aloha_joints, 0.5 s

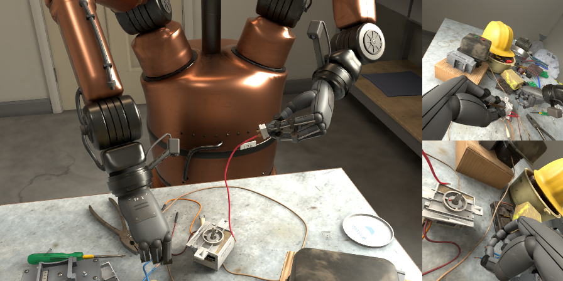R joints 16 51 10 86 -35 14 2, 611 -193 27, -8 5 -100, 96 26 -7, 0, tips 14 33 90, 16 44 92, 5 38 52, -8 36 47. L joints -25 38 -31 115 108 46 -60, 520 4 181, -5 -91 -40, -97 -6 24, 0, tips 13 -33 104, 20 -42 106, 6 -42 105, -8 -36 48. Torso joints 13. Camera 1094 -199 519, -85 15 -51, 18 98 0
[-0.440, 0.666, -0.542, 2.009, 1.880, 0.801, -1.054, 0.00, 0.013, -0.033, 0.104, 0.020, -0.042, 0.106, 0.006, -0.042, 0.105, -0.008, -0.036, 0.048, 0.272, 0.895, 0.179, 1.495, -0.615, 0.244, 0.031, 0.00, 0.014, 0.033, 0.090, 0.016, 0.044, 0.092, 0.005, 0.038, 0.052, -0.008, 0.036, 0.047, 0.013]

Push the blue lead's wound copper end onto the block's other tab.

[-0.440, 0.666, -0.542, 2.009, 1.880, 0.801, -1.054, 0.00, 0.014, -0.040, 0.103, 0.020, -0.041, 0.105, 0.005, -0.039, 0.103, -0.008, -0.036, 0.048, 0.272, 0.883, 0.185, 1.496, -0.612, 0.258, 0.029, 0.00, 0.015, 0.039, 0.087, 0.017, 0.039, 0.089, 0.005, 0.038, 0.052, -0.008, 0.036, 0.047, 0.013]
